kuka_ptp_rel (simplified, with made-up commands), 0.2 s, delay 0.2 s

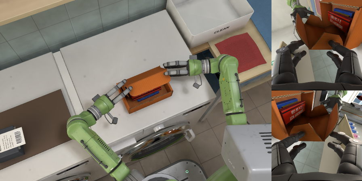R joints 19 -20 55 66 112 -105 -65, 536 -93 158, 40 90 -17, -25 29 93, 64, tips 19 -39 141, 18 40 140, -18 40 140, -18 -39 140. L joints 21 -12 44 72 116 -111 -60, 537 107 159, 37 -91 -17, 25 28 -93, 64, tips 18 40 147, 18 -40 147, -18 -40 147, -18 39 146. Torso joints 718. Base. Camera 103 255 1274, 33 -16 -93, -42 -91 0

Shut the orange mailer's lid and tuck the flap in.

R: PTP_REL {A1 0.62, A2 -0.58, A3 -3.00, A4 0.51, A5 2.89, A6 0.52, A7 -9.46}
R: GRIP(61.9)
L: PTP_REL {A1 0.75, A2 -0.74, A3 -2.79, A4 0.28, A5 2.60, A6 0.67, A7 -9.72}
L: GRIP(62.2)
L: SET_index({index_x 0.0, index_y 1.1, index_z 0.0})
